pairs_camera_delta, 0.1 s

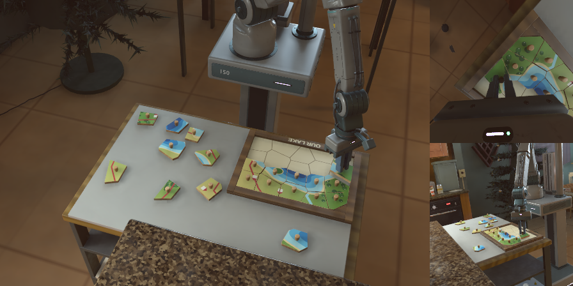R 365 66 1342, 7 77 64, -86 37 -35, 11. Base. Camera 1864, 0 -69 -72

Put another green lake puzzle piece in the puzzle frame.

position x=+0 y=+3 z=+6 rotation rx=+0.3 ry=-0.1 rz=-0.1 grip=-11 | base forward=+0 left=+0 turn_left=+0.0
